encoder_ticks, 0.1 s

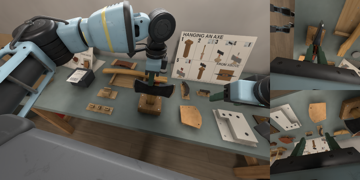R joints 126 58 -84 137 78 -90 76, 434 -223 218, 49 1 -87, -3 100 -1, 64. L joints 124 16 -88 89 100 -95 -15, 492 31 192, -1 -1 -100, 100 3 -1, 14. Torso joints 435. Base. Head 15 48. Camera 174 20 483, 64 17 -75, 25 -97 0
3484,2710,1091,3601,2940,1022,2915,64,3453,2233,1049,3059,3191,969,1879,14,435,0,0,2048,2214,2598

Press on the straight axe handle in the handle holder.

3483,2710,1091,3602,2939,1023,2915,64,3467,2230,1061,3049,3203,952,1876,15,435,0,0,2048,2214,2598
